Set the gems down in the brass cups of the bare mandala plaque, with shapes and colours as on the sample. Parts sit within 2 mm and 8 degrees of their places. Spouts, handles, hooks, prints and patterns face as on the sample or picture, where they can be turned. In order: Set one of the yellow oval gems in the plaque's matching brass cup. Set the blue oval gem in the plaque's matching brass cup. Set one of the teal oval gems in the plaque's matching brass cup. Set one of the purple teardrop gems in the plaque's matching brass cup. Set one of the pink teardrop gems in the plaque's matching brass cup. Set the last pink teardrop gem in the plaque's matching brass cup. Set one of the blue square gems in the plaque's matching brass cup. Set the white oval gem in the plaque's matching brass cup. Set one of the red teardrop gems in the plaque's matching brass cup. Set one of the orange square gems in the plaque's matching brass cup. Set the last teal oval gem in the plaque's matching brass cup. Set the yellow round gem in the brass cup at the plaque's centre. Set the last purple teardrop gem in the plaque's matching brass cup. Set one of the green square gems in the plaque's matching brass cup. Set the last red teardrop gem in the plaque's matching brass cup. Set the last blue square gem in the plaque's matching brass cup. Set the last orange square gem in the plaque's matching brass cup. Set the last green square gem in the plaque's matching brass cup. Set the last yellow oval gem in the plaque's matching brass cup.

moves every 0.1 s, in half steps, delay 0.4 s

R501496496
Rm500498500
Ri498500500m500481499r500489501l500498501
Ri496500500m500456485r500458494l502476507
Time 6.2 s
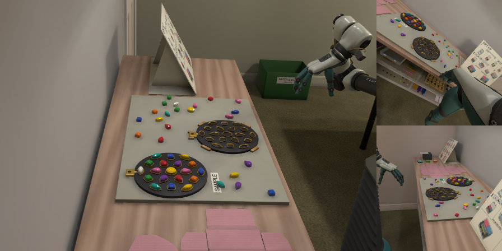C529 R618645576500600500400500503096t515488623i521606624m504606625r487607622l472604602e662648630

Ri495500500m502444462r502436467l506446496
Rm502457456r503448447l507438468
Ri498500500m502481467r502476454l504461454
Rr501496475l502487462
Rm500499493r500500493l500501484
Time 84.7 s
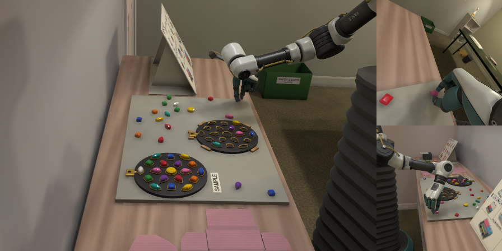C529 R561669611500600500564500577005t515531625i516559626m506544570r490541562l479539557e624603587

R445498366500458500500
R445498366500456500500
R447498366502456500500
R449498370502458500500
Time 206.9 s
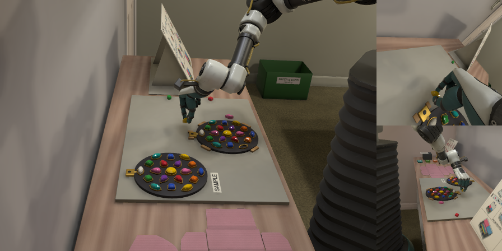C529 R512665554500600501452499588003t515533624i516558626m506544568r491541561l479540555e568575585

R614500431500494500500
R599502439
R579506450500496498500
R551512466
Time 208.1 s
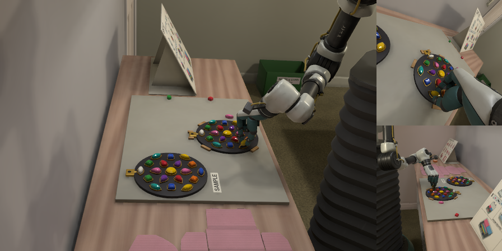C529 R555668528500600500447500585003t515533624i516558626m506544568r491541561l479540555e619617569

hold
R499498496
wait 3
R502502500502504500500
R502506500502508500500
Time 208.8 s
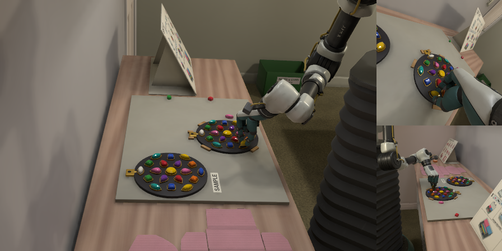C529 R555668528500600500447500585003t515533624i516558626m506544568r491541561l479540555e619617569

R502510500
R500510498
R500508498
hold
hold
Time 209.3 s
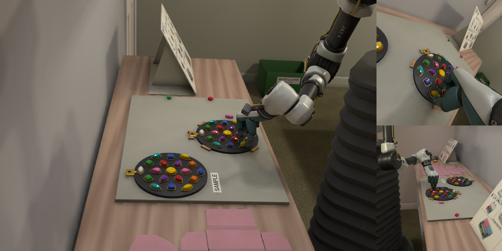C529 R555669529500600500450500586003t515533624i516558626m506544568r491541561l479540555e618617569

Rt501504499i500496499
Rt500501500i500499500
Rt500499500i500501500
Rt500497500i500503500
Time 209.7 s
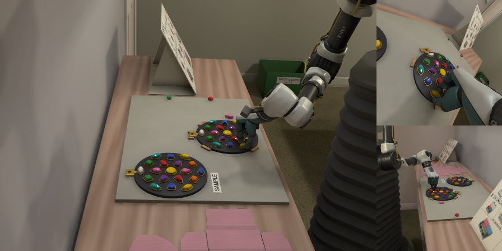C529 R555671529500600501450500587003t515533624i516558626m506544568r491541561l479540555e619617568

Rt500495500i500505500
Rt500494500i499509499m500500502r500500502l500500502
Rt500497500
Rt500501500i499505499m500500502r499500503
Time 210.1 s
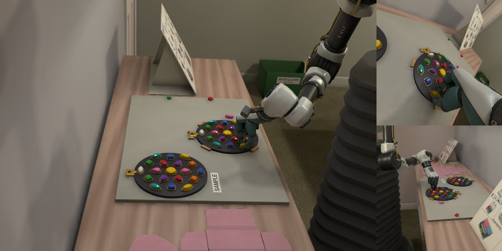C529 R555671529500600501450500587005t515531625i516558626m506544568r491541561l479540555e619617568

Ri499501500m500500502l500500502
R500492498m500500502r500500502
R502484498m500500502r500500502
R510470503m500500502l500500501
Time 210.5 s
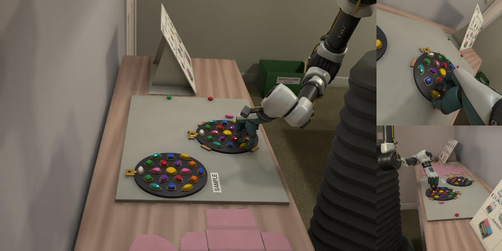C529 R555671529500600500450500587013t515526624i515565625m506544570r491541562l479540557e619617568

R519460509t500494500i500505500m500500502
R539452523t500493500i500506500r500499501l500499501
R556450532m500500502
R560456534
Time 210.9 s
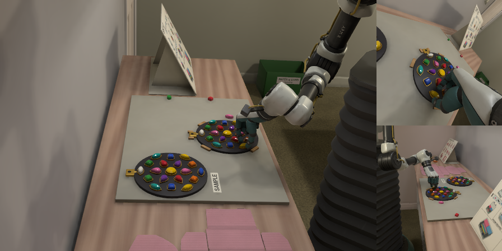C529 R555669529500600500450500587011t515528624i515566625m506544572r490541565l478540558e618617568

R551466529500502500500l501500500
R534478519
R521486511500500500500
R512492504
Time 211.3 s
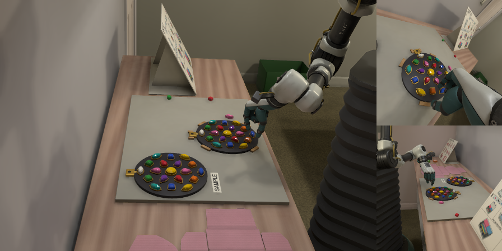C529 R563660534500600500450500587021t515522625i515572625m507544574r490540566l478539559e623613575

R506494501
hold
hold
R503498496
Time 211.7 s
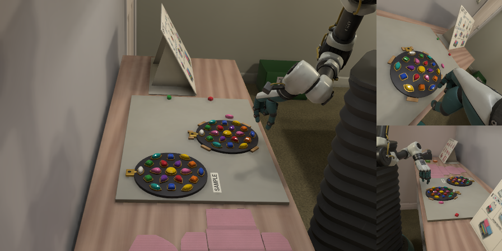C529 R569656538500600500450500587021t515522624i515572625m507544574r490540566l479539559e630609580

hold
hold
hold
hold
hold
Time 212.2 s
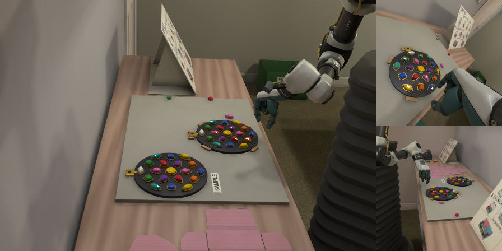C529 R570656539500600500450500587021t515522624i515572625m507544574r490540566l479539559e631609580

hold
hold
hold
hold
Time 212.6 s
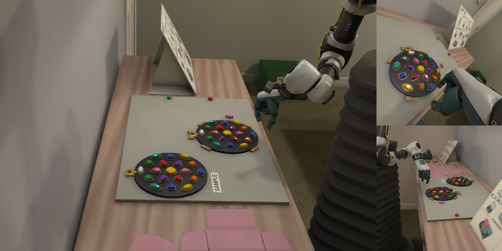C529 R570656539500600500450500587021t515522624i515572625m507544574r490540566l479539559e631609580

hold
hold
hold
hold
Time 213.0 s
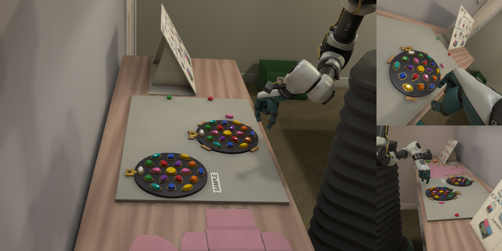C529 R570656539500600500450500587021t515522624i515572625m507544574r490540566l479539559e631609580

done
